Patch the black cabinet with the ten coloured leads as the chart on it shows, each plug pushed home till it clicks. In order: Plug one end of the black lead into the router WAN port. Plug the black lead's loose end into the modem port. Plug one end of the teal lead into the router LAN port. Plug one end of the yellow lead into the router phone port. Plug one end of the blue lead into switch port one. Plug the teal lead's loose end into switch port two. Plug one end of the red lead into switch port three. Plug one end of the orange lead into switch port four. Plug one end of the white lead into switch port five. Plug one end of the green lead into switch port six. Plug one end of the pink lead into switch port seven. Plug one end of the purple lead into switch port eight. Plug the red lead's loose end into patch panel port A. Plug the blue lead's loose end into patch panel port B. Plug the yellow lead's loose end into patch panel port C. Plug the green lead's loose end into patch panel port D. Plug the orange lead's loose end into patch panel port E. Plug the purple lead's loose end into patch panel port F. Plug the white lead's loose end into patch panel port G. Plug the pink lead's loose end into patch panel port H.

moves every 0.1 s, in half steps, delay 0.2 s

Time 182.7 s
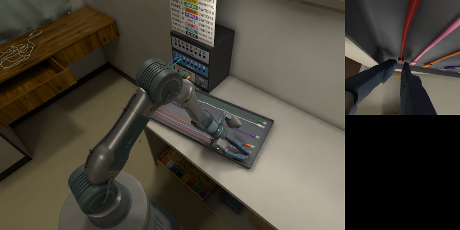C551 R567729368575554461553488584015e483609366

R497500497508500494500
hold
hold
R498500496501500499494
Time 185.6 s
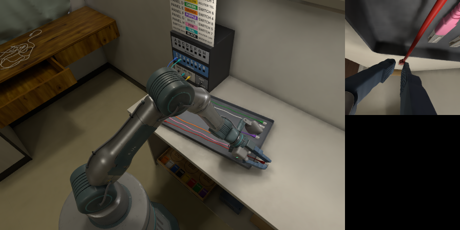C551 R585725356576554463554480582018e491609355

R493504502493506520500
R492506503493506526500
R492506503496506527500
R490506504502506528500
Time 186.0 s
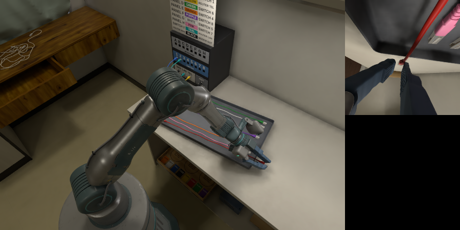C551 R585726356571558460557487581018e491609355

R490506504505504527500
R491506505507502528500
R491506505510500528500
R492506506512498526500
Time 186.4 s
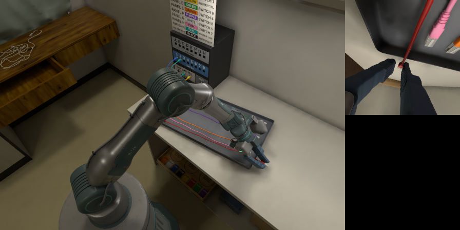C551 R583728357556571457562499579018e491609354

R490506507515496524500
R490506507518494524500
R490506507519494523500
R493506507521492519500
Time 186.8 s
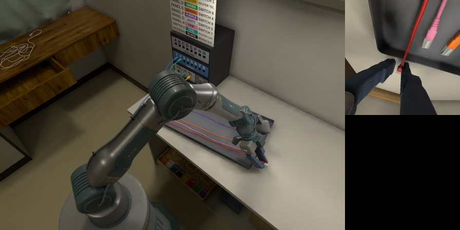C551 R582730358542584464560504580018e493609351

R491506508519492516500
R494500506512494511500
hold
R497498499503500501500
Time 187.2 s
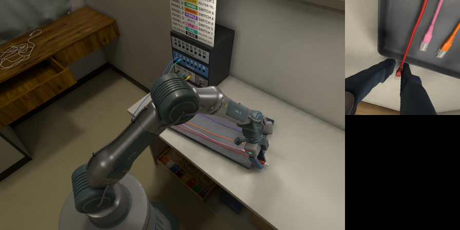C551 R581732360530593479556501583018e494608346

hold
hold
hold
R496500498497502495500
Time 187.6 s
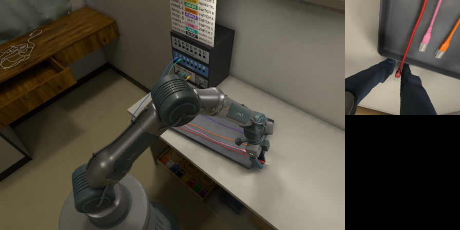C551 R581732360529594482555500584018e494608345

R495500496493502490481
hold
R497496499498500497500
hold
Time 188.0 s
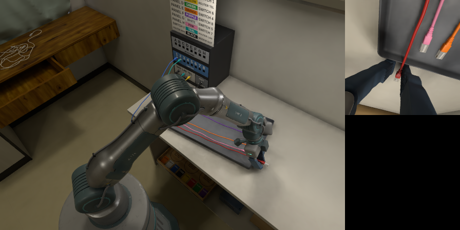C551 R580732360532593479556500583018e494607346

R497494499
R496474501
R494450502
R493430504
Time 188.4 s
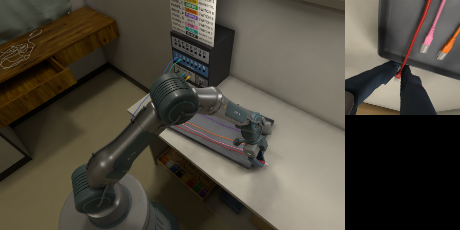C551 R580732359533592478556500583010e493607346

R493420507499498498500
R486408514497494495500
R479398523496492493500
R475394531497490492500
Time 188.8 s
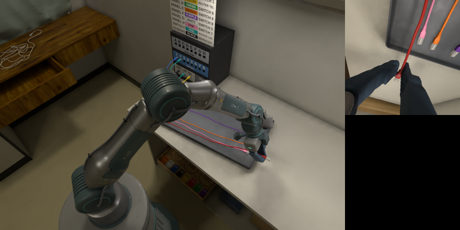C551 R580719360533592479555499583010e488601344

R471396532500490493500
R469398535499490491500
R467398535499490491500
R464398534501490490500
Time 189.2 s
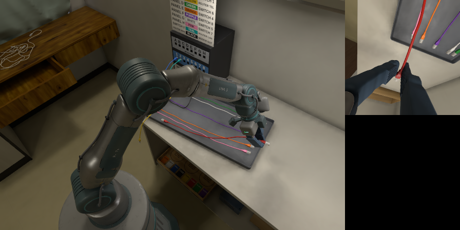C551 R575698366540589480549498587010e475590343

R460398531502490490500
R458398528502492490500
R455400527503492492500
R456400524503490492500
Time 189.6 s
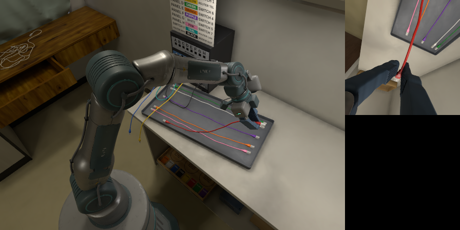C551 R568676374548586483542494591010e461582339

R454400520502490490500
R452400520504492489500
R450400521504492489500
R448402521504490489500
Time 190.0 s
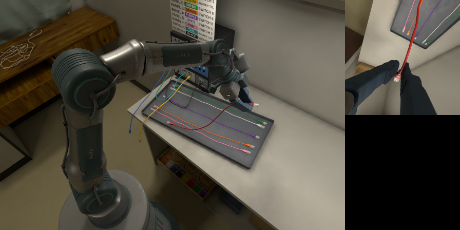C551 R559655379555583488535490593010e447576334

R447404519506490489500
R443406520506490489500
R438408522504488489500
R432414524505486491500
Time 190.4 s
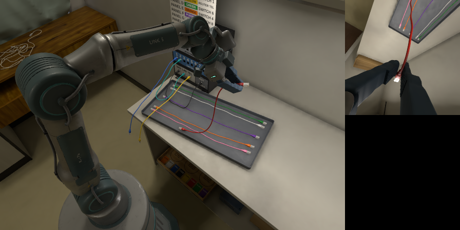C551 R548635384562578495528484595010e434573326

R426422526505486491500
R417432528502484493500
R409442530500480496500
R403452527501478497500
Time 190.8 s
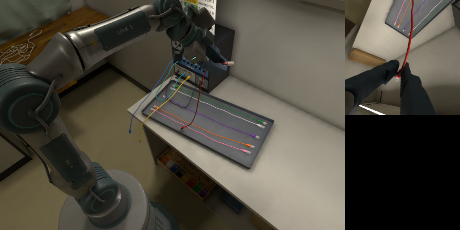C551 R534616389568573504517479596010e424571318

R400458522501478498500
R398462521501478498500
R396466519502476498500
R394470520502474500500
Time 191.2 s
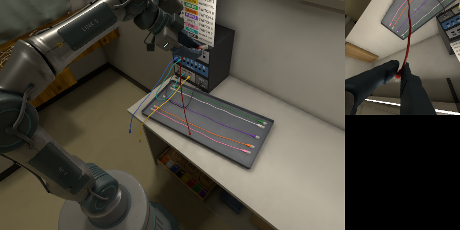C551 R514606395569571514502479598010e416572307

R394474519500472500500
R392478523500470500500
R391480525500468500500
R392484529498468500500
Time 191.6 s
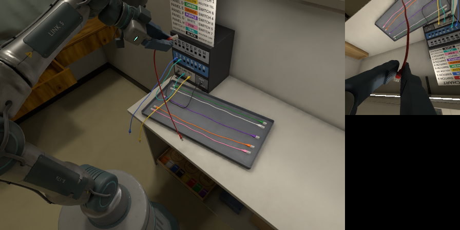C551 R491599400567569527484478596010e414574295

R392490533496468500500
R392496538494468499500
R394500542494468501500
R396508547490470499500
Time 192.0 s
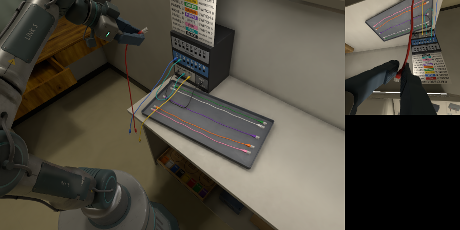C551 R468595406561569540462480590010e419575288

R397514547488470498500
R397522547486472498500
R399526546486474497500
R401532549484478495500
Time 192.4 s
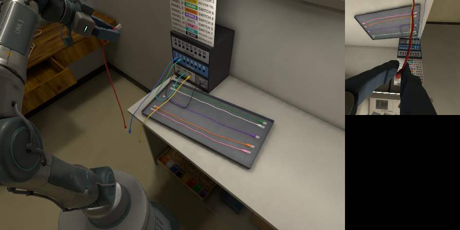C551 R446597415552570548443487581010e426574292

R410534546485480494500
R443522528490488497500
R479508508
hold
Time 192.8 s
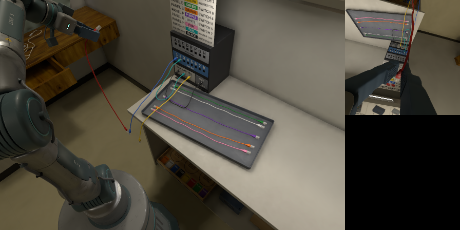C551 R426603425547574548430498572010e426572305

R503498497500500500500
hold
hold
hold
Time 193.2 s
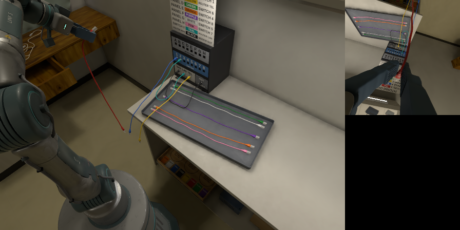C551 R423604426547575548429499570010e425572307

hold
R500544497490492501500
R503590500480484503500
R505612506477484505500
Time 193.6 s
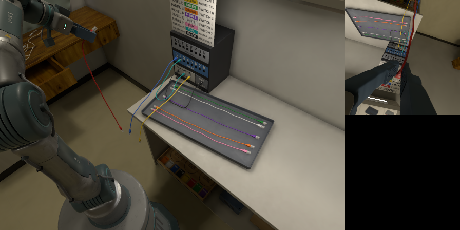C551 R423604426547575547429500570010e425572307

R510608509478486505500
R517606515480488507500
R525598524483490510500
R540584538486496512500
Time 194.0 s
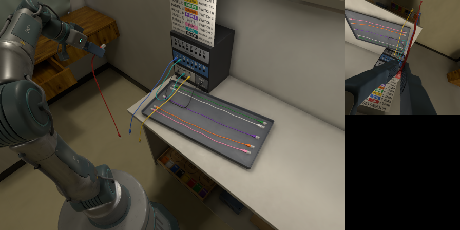C551 R425626428540582540422508562010e424572310

R553570554489502509500
R562558560494506509500
R563552564497506507500
R565548564500504507500
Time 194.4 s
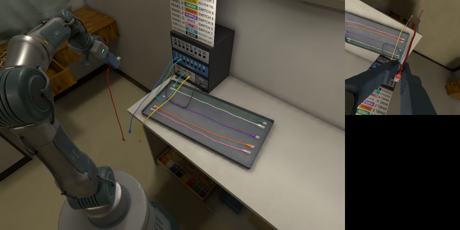C551 R433645436532589532419509558010e421572322

R568546565502504506500
R571542568503504505500
R571540569504506505500
R572538568505504504500
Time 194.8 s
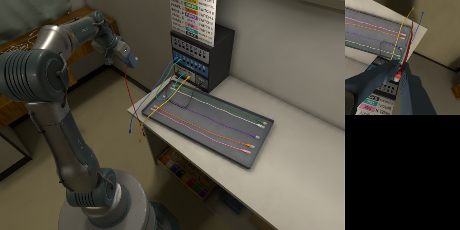C551 R447657451528592529421505561010e423574339

R572540568505504503500
R568544566505504503500
R566552565
R563560559503502500500
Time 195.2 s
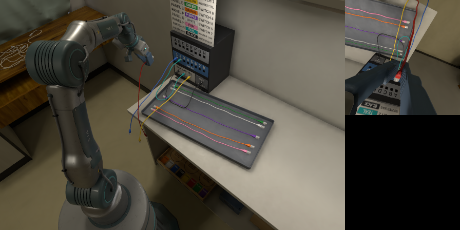C551 R463666466525592530423501564010e429580356

R559566554501502502500
R557572551500502503500
R555574551
R551572549500502500500
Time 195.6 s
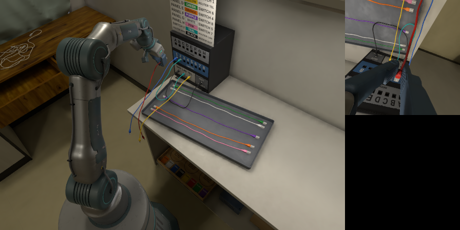C551 R476680479524592530424499565010e437589371

R547566544
R539554538
R529538530
R515518516
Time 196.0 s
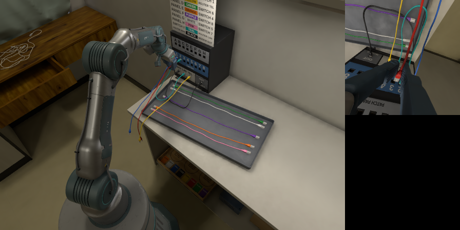C551 R488696489523593528425499566010e444602385

R505504503
hold
hold
hold
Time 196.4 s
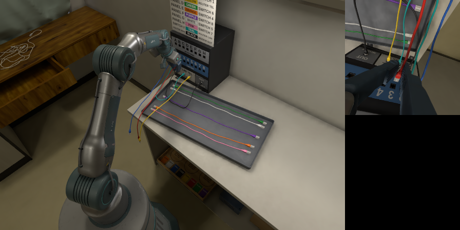C551 R492702494523593529425498566010e447608390

hold
hold
R500496497
R502496496
